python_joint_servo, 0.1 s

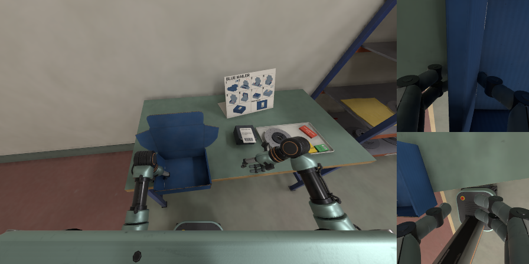R joints -5 32 120 57 -98 117, 391 -242 936, 7 42 -91, -8 -90 -42, 32, tips 0 -25 145, 12 24 147, -12 24 146. L joints -8 -6 110 -5 -102 94, 375 211 822, 0 -1 -100, 10 -99 1, 25, tips 0 27 143, 12 -16 144, -12 -15 144. Torso joints 789. Base. Head 0 52. Camera 128 -1 1544, 62 0 -78, 0 -100 0
right.servo_j([-0.089, 0.557, 2.089, 0.988, -1.707, 2.039])
right.gripper.move(0.032)
right.move_thumb(0.000, -0.025, 0.145)
right.move_index(0.012, 0.024, 0.147)
right.move_middle(-0.012, 0.024, 0.146)
left.servo_j([-0.131, -0.100, 1.919, -0.092, -1.782, 1.643])
left.gripper.move(0.025)
left.move_thumb(0.000, 0.027, 0.143)
left.move_index(0.012, -0.016, 0.144)
left.move_middle(-0.012, -0.015, 0.144)
torso.move(0.789)
base.move(0.000, 0.000, 0.000)
head.move(0.000, 0.900)

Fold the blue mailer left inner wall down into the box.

left.servo_j([-0.132, -0.093, 1.919, -0.083, -1.781, 1.646])
left.gripper.move(0.009)
left.move_thumb(0.000, 0.011, 0.139)
left.move_index(0.012, -0.001, 0.140)
left.move_middle(-0.012, 0.000, 0.140)
head.move(-0.002, 0.899)
